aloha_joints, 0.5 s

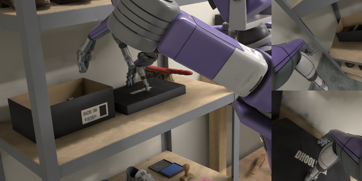R joints 127 101 -110 99 -123 59 -127, 397 -609 48, 2 -2 -100, 70 -71 2, 96, tips 15 -12 123, 21 106 124, 4 106 125, -13 107 122. L joints 145 21 -85 111 -92 95 -90, 420 -25 292, 0 0 -100, -100 0 0, 96, tips 15 12 123, 21 -106 124, 4 -106 125, -13 -107 122. Torso joints 464. Camera 266 934 537, 9 -95 -31, -100 -7 -7
[2.533, 0.364, -1.479, 1.937, -1.607, 1.656, -1.571, 1.00, 0.015, 0.012, 0.123, 0.021, -0.106, 0.124, 0.004, -0.106, 0.125, -0.013, -0.107, 0.122, 2.224, 1.768, -1.920, 1.726, -2.155, 1.037, -2.219, 1.00, 0.015, -0.012, 0.123, 0.021, 0.106, 0.124, 0.004, 0.106, 0.125, -0.013, 0.107, 0.122, 0.464]

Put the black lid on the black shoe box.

[2.527, 0.365, -1.483, 1.939, -1.610, 1.653, -1.570, 1.00, 0.015, 0.012, 0.123, 0.021, -0.106, 0.124, 0.004, -0.106, 0.125, -0.013, -0.107, 0.122, 2.262, 1.938, -1.939, 2.012, -2.258, 1.148, -2.128, 1.00, 0.015, -0.012, 0.123, 0.021, 0.106, 0.124, 0.004, 0.106, 0.125, -0.013, 0.107, 0.122, 0.465]
